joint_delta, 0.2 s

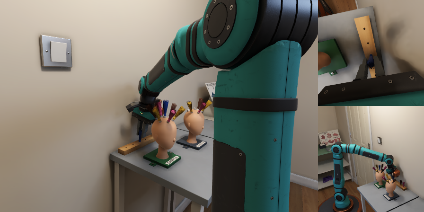R joints 3 2 108 7 62 52, 694 -5 62, 15 10 -98, 83 54 17, 18. Camera -80 214 368, 91 -35 -21, -35 -94 5

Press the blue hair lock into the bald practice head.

R508499487501513493483
